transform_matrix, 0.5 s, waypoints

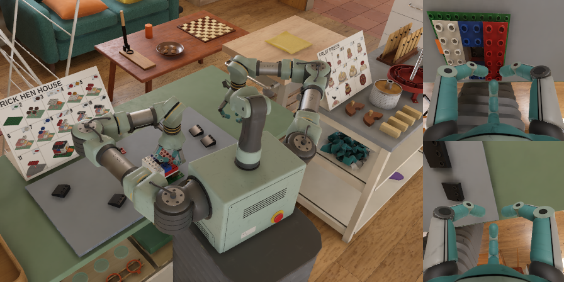R 468 -319 950, 0 0 -100, -55 -84 0, 32, tips 0 -24 132, 21 12 133, -21 12 132. L 400 14 927, 3 -1 -100, 63 -77 3, 22, tips 0 20 133, 17 -9 133, -15 -9 133. Base. Camera -549 553 1965, 61 -46 -65, -56 -83 6
right matrix: 0.838 -0.545 -0.004 0.468 -0.545 -0.838 0.003 -0.319 -0.005 -0.001 -1.000 0.950; gripper: 0.032; thumb: 0.000 -0.024 0.132; index: 0.021 0.012 0.133; middle: -0.021 0.012 0.132
left matrix: 0.774 0.633 0.032 0.400 0.633 -0.774 -0.012 0.014 0.017 0.030 -0.999 0.927; gripper: 0.022; thumb: 0.000 0.020 0.133; index: 0.017 -0.009 0.133; middle: -0.015 -0.009 0.133
base: 0.000 0.000 0.000

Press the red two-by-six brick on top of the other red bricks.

right matrix: 0.838 -0.545 -0.004 0.468 -0.545 -0.838 0.002 -0.319 -0.005 0.000 -1.000 0.950
left matrix: 0.774 0.632 0.032 0.413 0.633 -0.774 -0.012 0.016 0.017 0.030 -0.999 0.934; gripper: 0.029; thumb: 0.000 0.022 0.133; index: 0.020 -0.011 0.133; middle: -0.018 -0.011 0.133
